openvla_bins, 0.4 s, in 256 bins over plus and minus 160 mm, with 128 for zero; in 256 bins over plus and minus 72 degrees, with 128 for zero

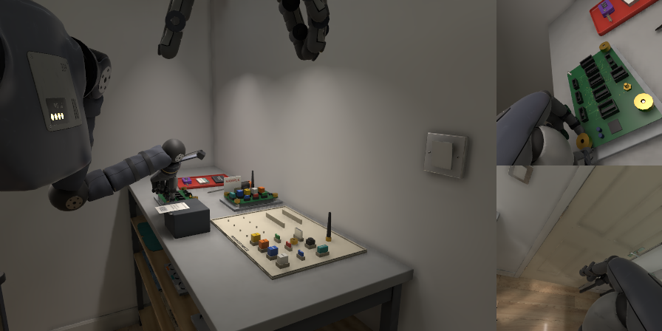R -8 -103 288, 0 98 22, 100 -2 6, 96, tips 15 -12 123, 21 106 124, 4 106 125, -13 107 122, -28 104 102. L -275 124 1178, 0 98 21, 55 18 -81, 8, tips 15 -30 124, 16 -61 124, 6 -44 71, -9 -40 63, -21 -39 57. Base. Camera 414, 0 -98 -21

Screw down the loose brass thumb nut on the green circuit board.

128 128 128 128 128 128 255 128 128 128 128 128 128 128 128 128 128 128 128 128 128 128 129 128 128 128 196 143 0 128 127 128 128 128 128 128 128 125 128 128 126 128 128 126 128 128 128
